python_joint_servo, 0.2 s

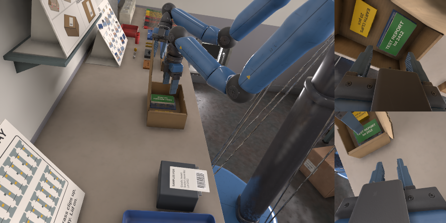R joints 14 24 79 39 -111 -92, 557 -201 161, -3 61 -79, 100 1 -3, 30. L joints -34 14 93 0 -107 70, 446 -30 108, 0 0 -100, 58 -81 0, 72. Torso joints 752. Base. Camera 305 841 623, 12 -80 -59, -96 -25 15
right.servo_j([0.247, 0.420, 1.386, 0.678, -1.939, -1.609])
right.gripper.move(0.030)
left.servo_j([-0.590, 0.252, 1.616, 0.003, -1.867, 1.213])
left.gripper.move(0.072)
torso.move(0.752)
base.move(0.000, 0.000, 0.000)

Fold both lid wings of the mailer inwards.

right.servo_j([0.246, 0.422, 1.382, 0.677, -1.937, -1.609])
left.servo_j([-0.588, 0.253, 1.614, 0.003, -1.866, 1.212])
base.move(-0.007, -0.045, 0.097)
